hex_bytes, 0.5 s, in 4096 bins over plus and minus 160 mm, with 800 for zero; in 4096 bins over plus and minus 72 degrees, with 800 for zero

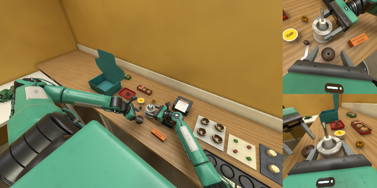R 62 631 480, -79 25 56, 57 0 82, 73. L -13 617 416, 63 76 16, 25 -1 -97, 76. Base. Head 37 44. Camera 689, 0 70 71, 100 0 0

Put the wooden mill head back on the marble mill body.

80080080080080080068B7A57EE85F8008008004F1800800800800800
